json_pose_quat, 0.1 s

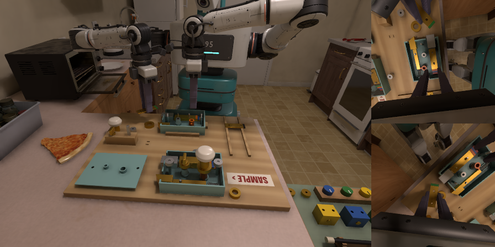R 344 -194 980, 1 0 -100, 69 72 0, 25. L 314 -20 1003, 0 0 -100, -99 -14 0, 29. Base. Camera 968 95 1331, -83 -18 -53, -22 98 0
{"right": {"position": [0.344, -0.194, 0.980], "rotation": [0.003, 0.372, 0.928, -0.001], "gripper": 0.025}, "left": {"position": [0.314, -0.020, 1.003], "rotation": [0.001, 0.756, -0.655, 0.001], "gripper": 0.029}, "base": [0.000, 0.000, 0.000]}

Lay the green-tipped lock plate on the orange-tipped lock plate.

{"right": {"position": [0.334, -0.148, 0.991], "rotation": [-0.002, 0.471, 0.882, 0.000], "gripper": 0.015}, "left": {"position": [0.316, 0.034, 0.998], "rotation": [0.000, 0.755, -0.655, -0.003], "gripper": 0.037}}
